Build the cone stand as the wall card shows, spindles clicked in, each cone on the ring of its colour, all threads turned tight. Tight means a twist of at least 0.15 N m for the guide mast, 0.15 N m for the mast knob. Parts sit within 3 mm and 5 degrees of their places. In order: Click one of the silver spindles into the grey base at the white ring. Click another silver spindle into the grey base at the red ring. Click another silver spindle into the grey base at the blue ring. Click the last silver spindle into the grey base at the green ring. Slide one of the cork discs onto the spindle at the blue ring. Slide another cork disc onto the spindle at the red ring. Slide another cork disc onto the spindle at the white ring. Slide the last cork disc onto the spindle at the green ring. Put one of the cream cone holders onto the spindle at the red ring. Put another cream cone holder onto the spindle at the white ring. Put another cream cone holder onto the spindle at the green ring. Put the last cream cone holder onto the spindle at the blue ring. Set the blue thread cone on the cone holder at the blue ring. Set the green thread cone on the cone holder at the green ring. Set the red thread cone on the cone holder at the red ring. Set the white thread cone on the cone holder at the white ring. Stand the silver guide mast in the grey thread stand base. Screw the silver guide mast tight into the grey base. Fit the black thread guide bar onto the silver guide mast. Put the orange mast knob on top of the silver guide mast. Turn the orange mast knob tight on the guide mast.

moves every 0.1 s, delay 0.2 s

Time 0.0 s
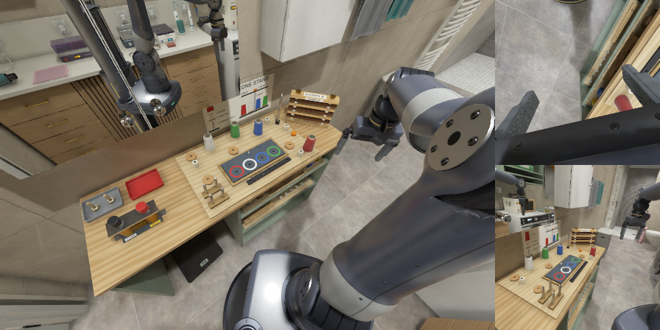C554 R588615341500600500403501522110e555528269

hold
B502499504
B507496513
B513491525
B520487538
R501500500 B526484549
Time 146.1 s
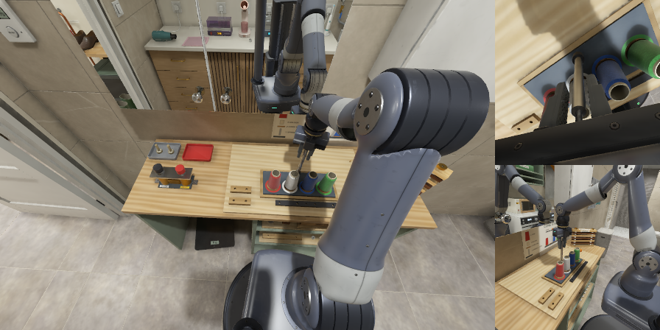C554 R557642362500600500594500465025e550537292

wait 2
R501500498500504500475
R501500498500523500500
R501499499500543500500
R500499499500552500500
R501499499500554500500
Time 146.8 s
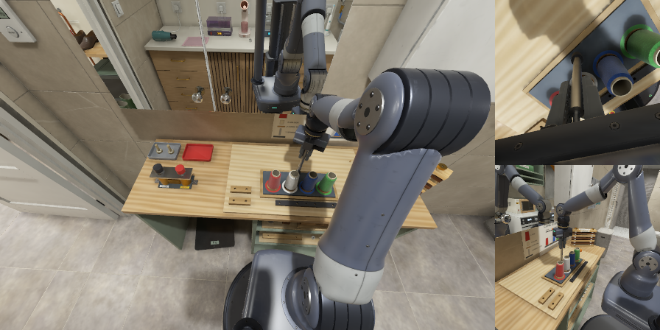C554 R557642362500600500577500436014e550537292

R501499499500555500500
R501499499500555500500
R501499499500555500500
R501499499500555500500
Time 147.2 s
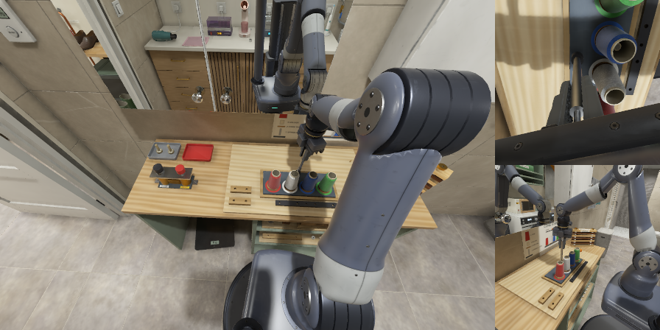C554 R557642362500600500506500400014e550537292

R501499498499555500500
R501499498499554500500
R501499498499555500500
R501499498499554500500
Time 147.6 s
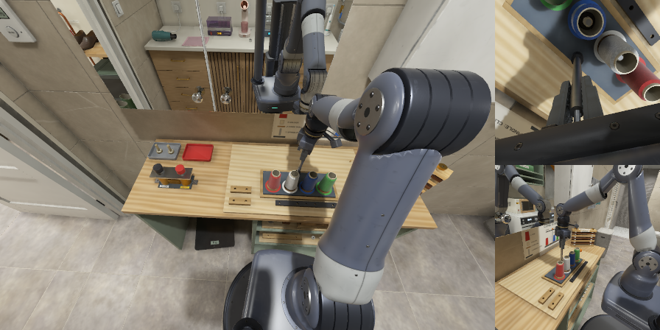C554 R557643362500600501438500421014e550537292

R501499498499554500500
R501499498499554500500
R501499497499555500500
R500499497499555500500
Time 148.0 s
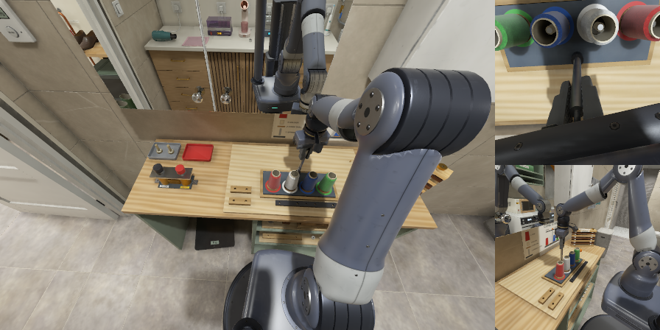C554 R557643362500600501400500491014e550537292

R500499498499554501500
R500499498499555501500
R500499498499556501500
R500499498499555501500
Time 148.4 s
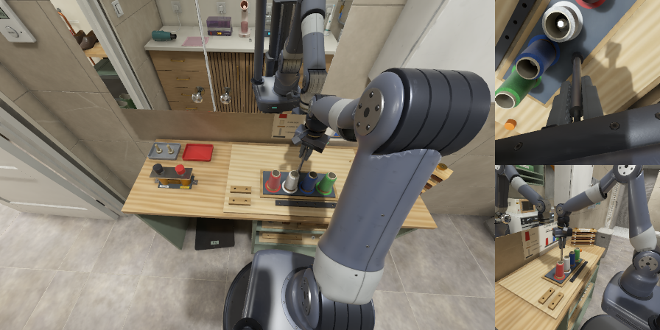C554 R557643362501600501433500574014e550537292

R500499498499554501500
R499499498500551501500
R499499498500532501500
R500499499500511501500
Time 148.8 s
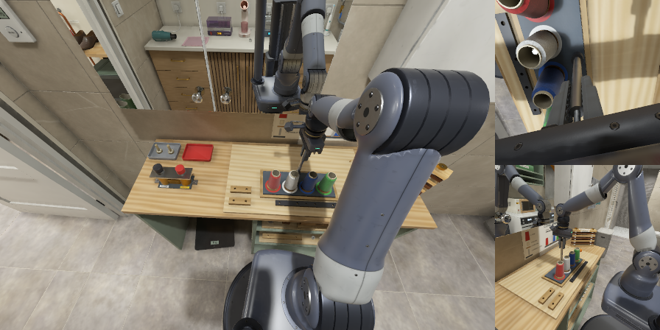C554 R557643362501600500498500600014e550537292

R500499499500502501500
hold
R499499498500496501511
R499499498500477501500
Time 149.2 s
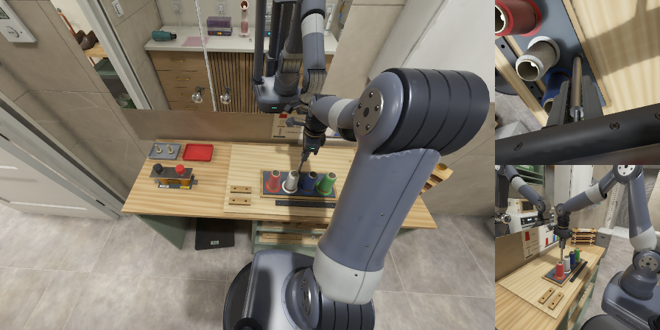C554 R557643362501600500518500598014e550537292

R500499499500457501500
R500499500500447501500
R500499499500445500500
R501499499500445500500
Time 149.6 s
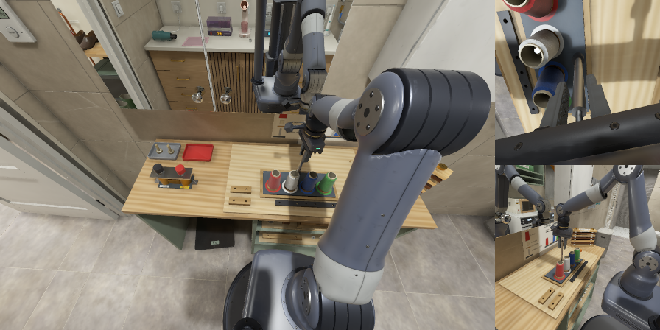C554 R557642362500600500474500597025e550537292

R501500499500446500500
R500500500500446500500
R500499499500445500500
R500499499500445500500
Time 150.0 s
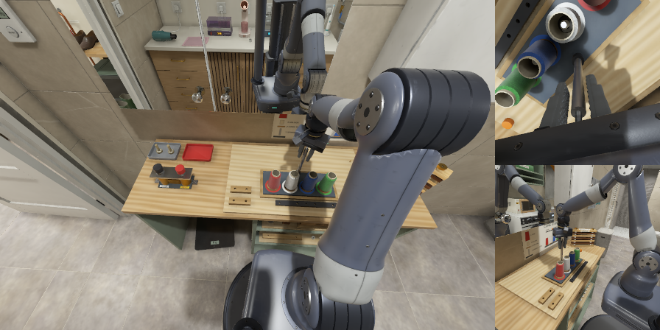C554 R557643362500600500412500547025e550537292

R501500499500445500500
R501500499500446500500
R501499499500446500500
R500499500500445501500
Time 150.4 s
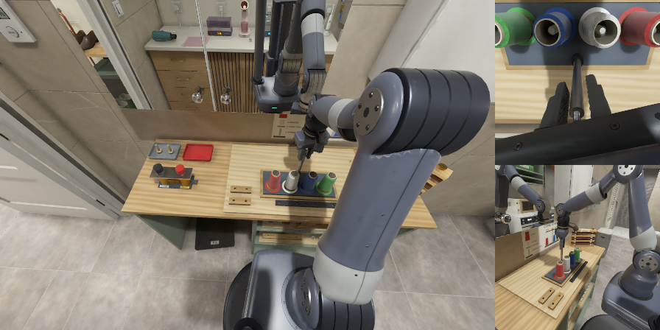C554 R557643362501600500410500457025e550537292

R500499500500445501500
R500500499501446500500
R500499499501446500500
R500499499500446500500
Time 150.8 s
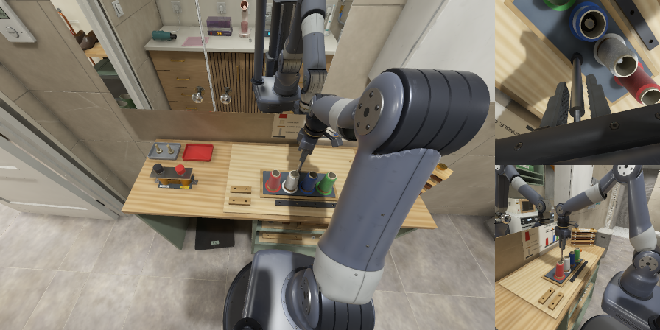C554 R557642362500600500461500408025e550537292

R501500499500445500500
R501500499501445500500
R500499499501446500500
R500499499500445500500
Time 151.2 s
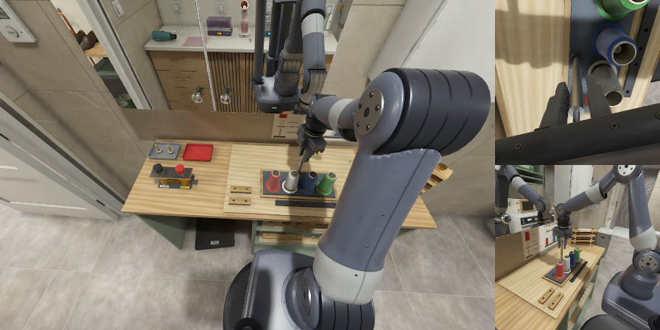C554 R557643362500600500540500409025e550537292

R500500499500453500475
R501500500500491500500
R501499499500532500500
R500499499500551500500
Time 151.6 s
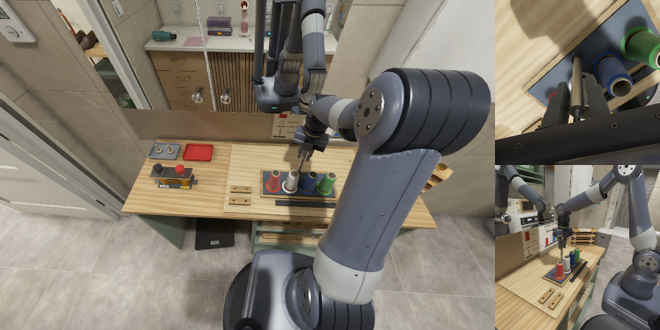C554 R557643362500600500587500451014e550537292

R501499499500554500500
R501499499500555500500
R501499499500555500500
R501499499500554500500
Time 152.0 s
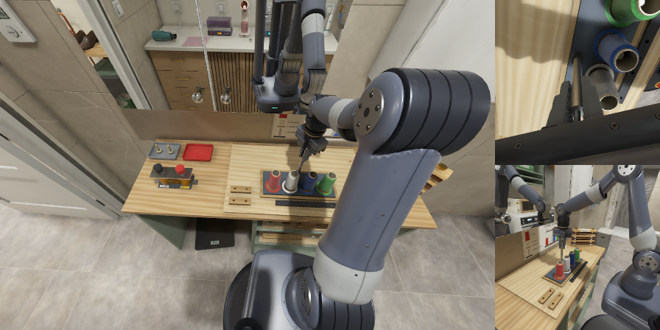C554 R557643362500600500536500407013e550537292

R501499498500554500500
R501499498500554500500
R501499498500555500500
R501499498499555500500
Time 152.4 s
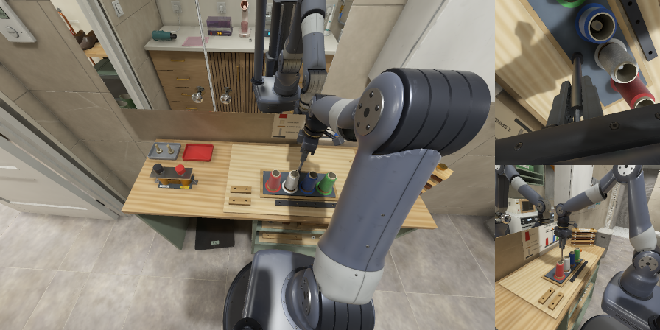C554 R557643362500600500456500410013e550537292

R501499498499554500500
R501499497499554500500
R500499497499554500500
R500499497499555500500
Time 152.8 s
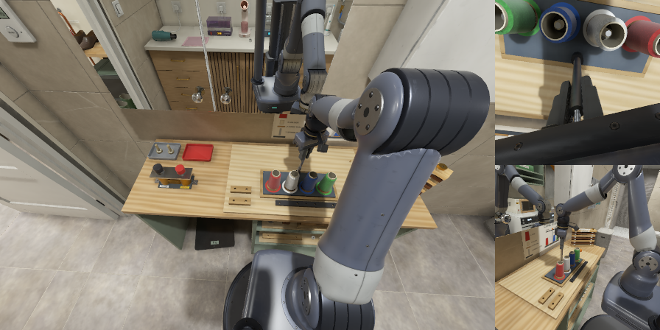C554 R557643362500600500402500481013e550537292

R500499497499555500500
R500499497499555500500
R500499497499554501500
R500499497499555501500
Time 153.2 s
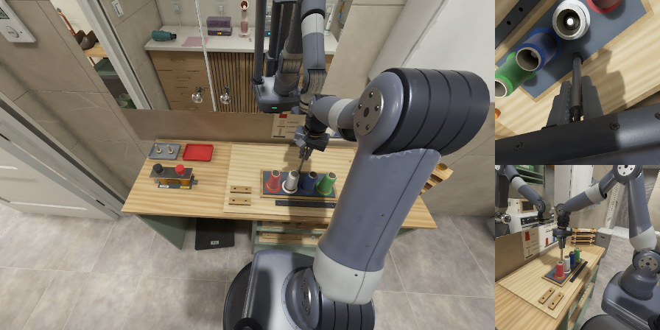C554 R557643362501600500420500559013e550537292

R499499498499554501500
R499499498499554501500
R499499498499551501500
R499499498500532501500
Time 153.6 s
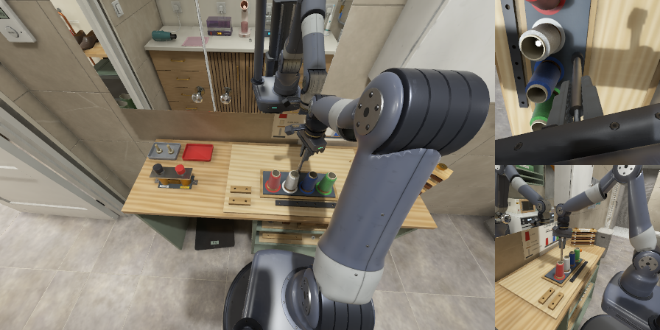C554 R557643362501600500479500598013e550537292

R499499498500512501500
hold
hold
R499499498500477501511
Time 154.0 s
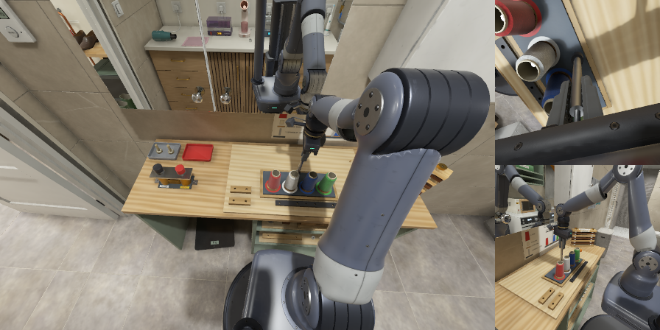C554 R557643362501600500518500598013e550537292

R499499498500454501500
R499499498500445501500
R500499499500445500500
R501499500500445500500
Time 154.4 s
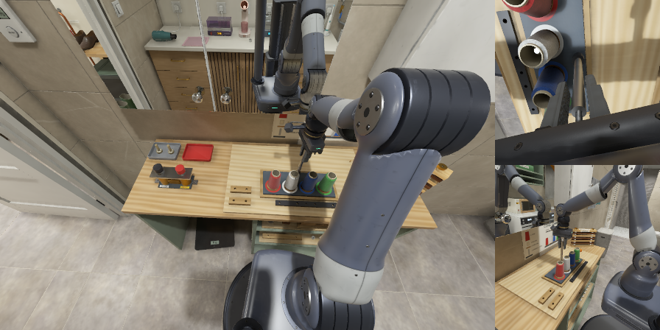C554 R557643362500600500465500594024e550537292

R500500500500446500500
R500500499500446500500
R500499499500446500500
R501499499500446500500
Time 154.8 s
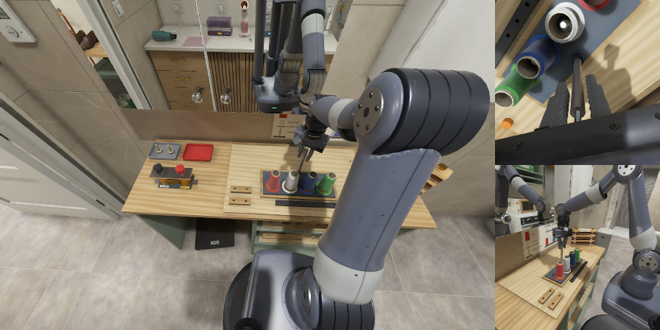C554 R557643362500600500411500546024e550537292

R501500499500445500500
R500500499500446500500
R500499499500446500500
R500499499500445500500
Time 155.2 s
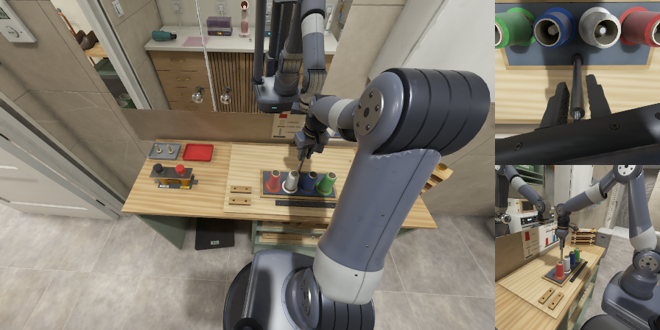C554 R557643362500600500406500467024e550537292

R501499500500445500500
R501500500500446500500
R500500499500445500500
R500499499500446501500
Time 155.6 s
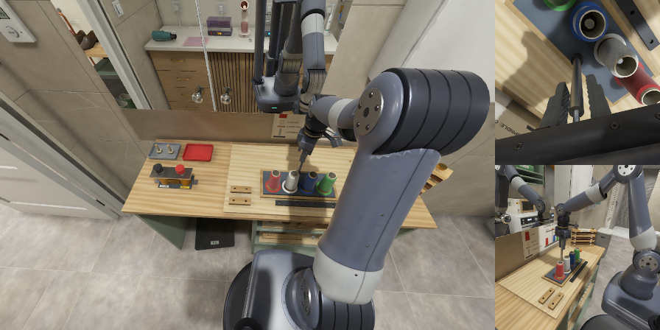C554 R557643362501600500461500408024e550537292

R500499499501446501500
R501500499501446500500
R501499499500446500500
R500499499500445500500
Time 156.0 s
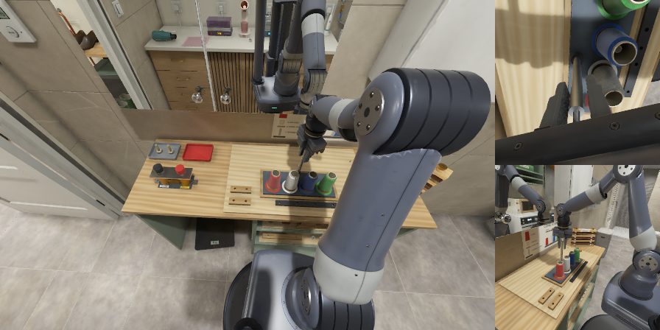C554 R557643362500600500549500413024e550537292

R500499499501453500476
R500500499501491500500
R501500500500532500500
R501500499499551500500
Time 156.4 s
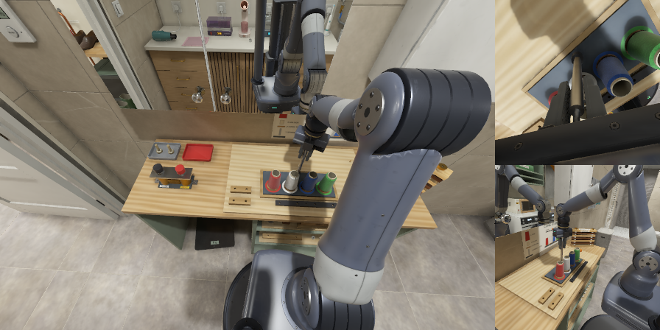C554 R557643362500600500589500455014e550537292

R501500499500554500500
R501500499500555500500
R501500499500556500500
R501500499500555500500
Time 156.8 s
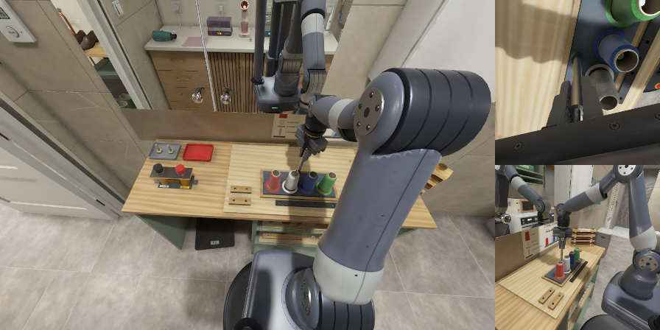C554 R557643362500600500537500407013e550537292

R501500498500554500500
R501500498500555500500
R501500498500555500500
R501500498500555500500
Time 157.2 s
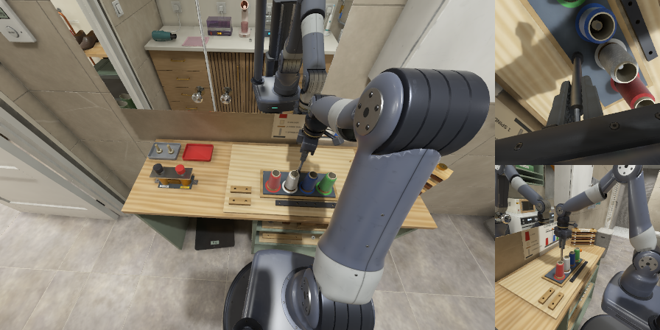C554 R557643362501600500447501415013e550537292

R501500497500555500500
R501500497500555500500
R501500497500554500500
R500500497500554500500
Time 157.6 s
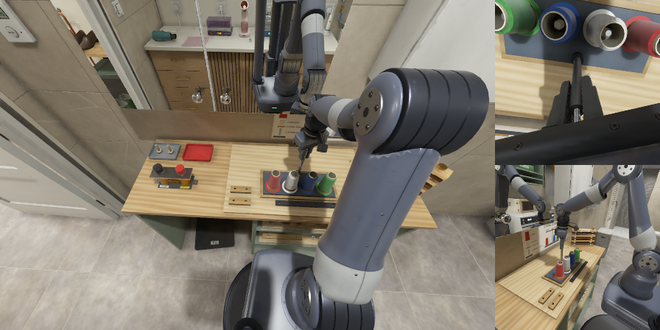C554 R557643362501600500402501482013e550537292

R500500497500555500500
R500500497500555500500
R500500497500554500500
R499500497500554501500
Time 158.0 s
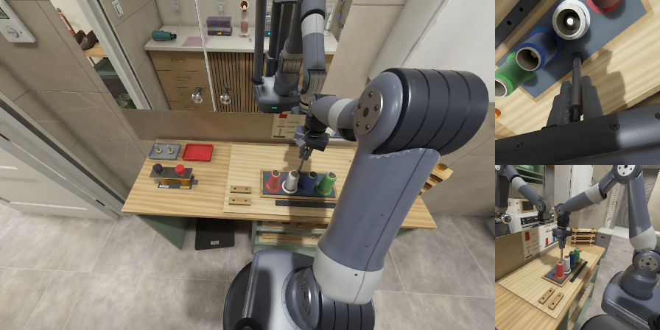C554 R557643362501600500420500560013e550537292

R499500497500555501500
R499500498500555501500
R499500498500551501500
R499500498500532501500
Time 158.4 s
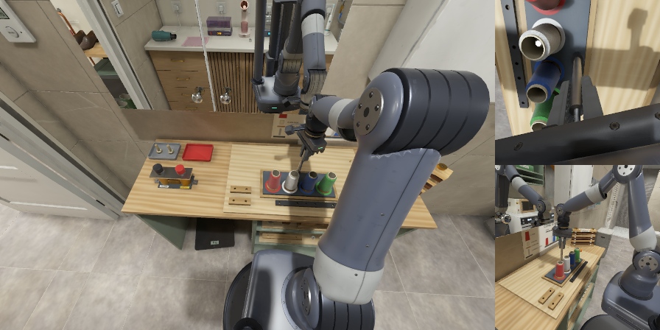C554 R557643362500600500489500599013e550537292

R499500498500511501500
hold
hold
R499500499500477501512
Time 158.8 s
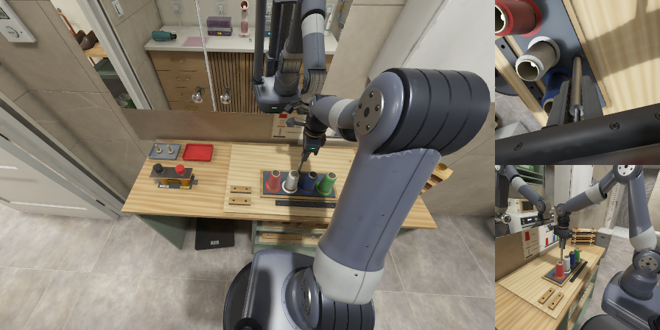C554 R557643362500600500518500598013e550537292

R499500499500454501500
R499500498500445500500
R500499499500444500500
R500499499500445501500
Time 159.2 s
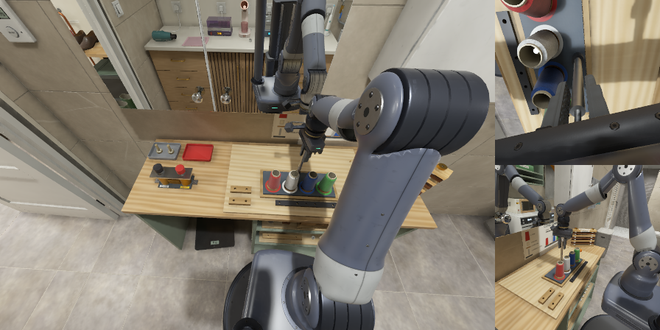C554 R557643362500600500474500597025e550537292

R500500499500445501500
R500500499500446500500
R500499499500446500500
R501499500500446500500
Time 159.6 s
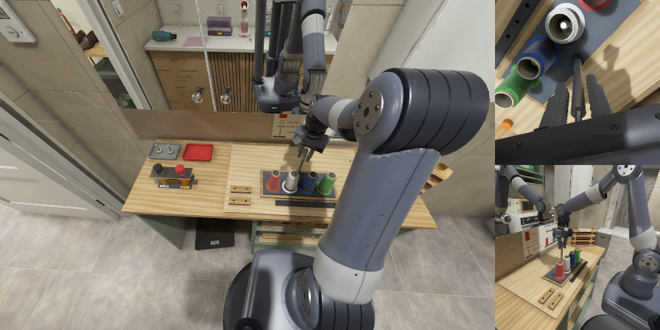C554 R557643362500600500407500537025e550537292

R501499500501445500500
R500500499501445500500
R500499499500446500500
R500499499500445500500
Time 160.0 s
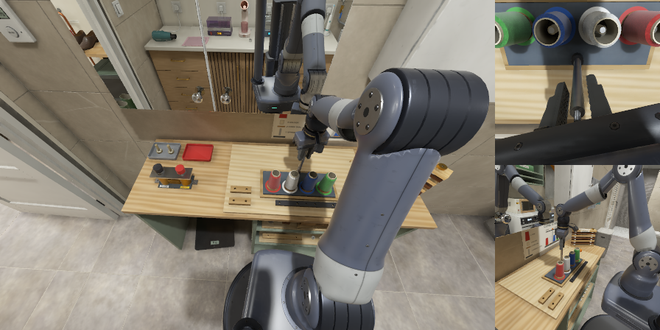C554 R557643362500600500406500467025e550537292

R501500499500446500500
R501500499500446500500
R500499499500446500500
R500499499501445500500
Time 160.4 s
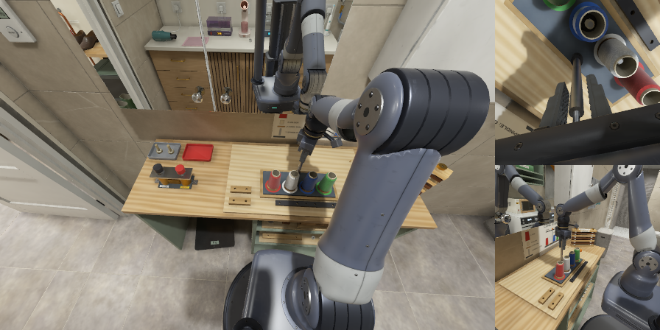C554 R557643362500600500470500405025e550537292

R500499499501445500500
R501500499500445500500
R500500500500445500500
R500500500500446500500
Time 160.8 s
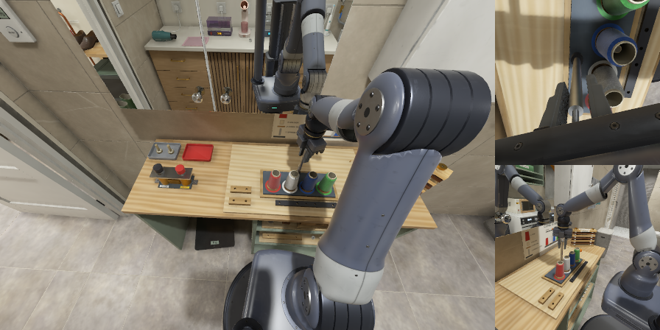C554 R557643362500600500550500413025e550537292

R500499499500453500475
R501499499500490500500
R501499499500532500500
R501500499500551500500
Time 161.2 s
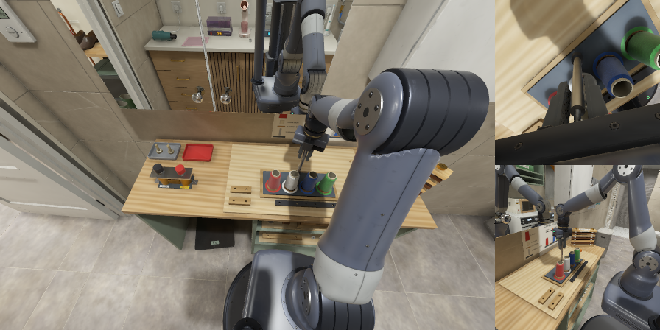C554 R557643362500600500589500455016e550537292

R501500499500555500500
R501500499500554500500
R501500499500555500500
R501500499500554500500
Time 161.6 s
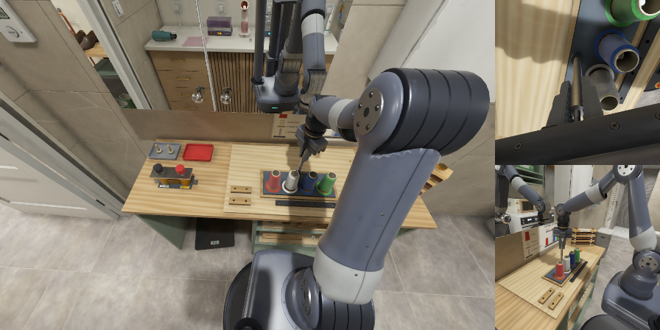C554 R557643362500600500526500403014e550537292

R501500498500555500500
R501500498500555500500
R501500498500555500500
R501500498499555500500
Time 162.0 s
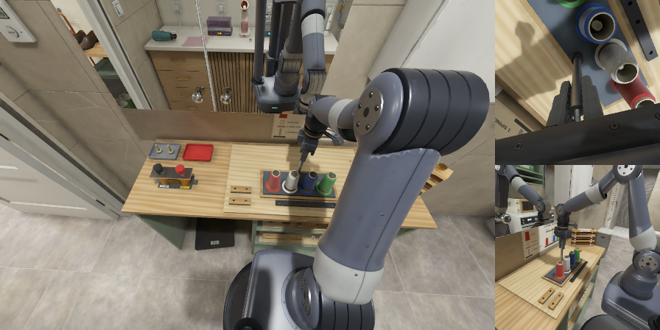C554 R557643362500600500456500410014e550537292

R501500498499554500500
R501500497499554500500
R500499497499555500500
R500499497499555500500
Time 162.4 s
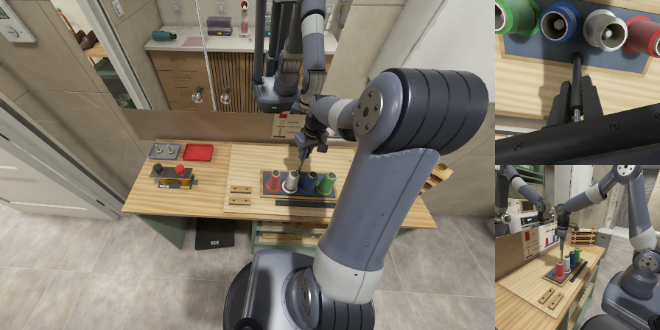C554 R557643362500600500404500471014e550537292

R500500497499554500500
R500500497499554500500
R500500497499555501500
R500500497499554501500
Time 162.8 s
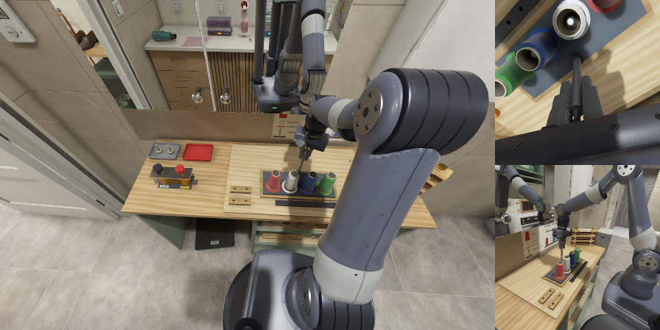C554 R557643362501600500414500551014e550537292

R499500498499555501500
R499500498499555501500
R499500498500551501500
R499500498500532501500
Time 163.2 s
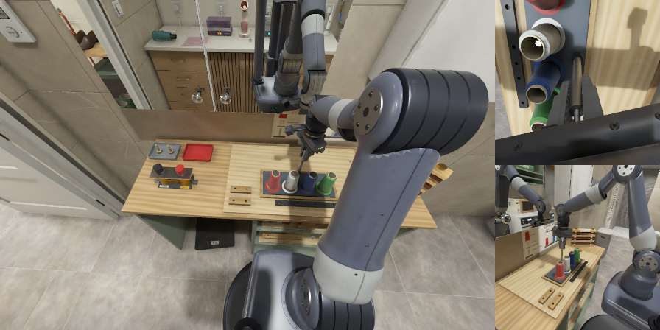C554 R557643362501600500479500598014e550537292

hold
hold
hold
R499499498500477501511
